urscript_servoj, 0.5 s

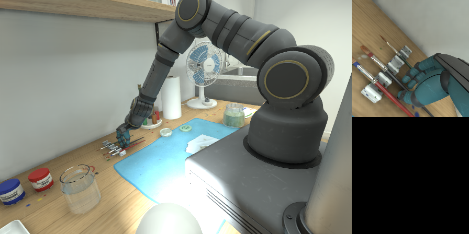R joints -6 52 19 101 38 -18 -41, 546 204 777, 7 8 -99, 97 23 9, 13, tips 13 26 105, 20 53 105, 5 52 105. Torso joints 546. Base. Camera -58 366 1128, 75 -54 -39, -60 -80 -6
servoj([-0.1038, 0.9096, 0.3283, 1.7612, 0.6555, -0.3169, -0.7099])
rq_move(213)
set_thumb([0.013, 0.026, 0.105])
set_index([0.020, 0.053, 0.105])
set_middle([0.005, 0.052, 0.105])
set_torso([0.546])
set_base([0.000, 0.000, 0.0000])

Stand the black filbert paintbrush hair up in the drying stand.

servoj([-0.0988, 0.9208, 0.3332, 1.7565, 0.6451, -0.3227, -0.7058])
set_thumb([0.013, 0.026, 0.104])
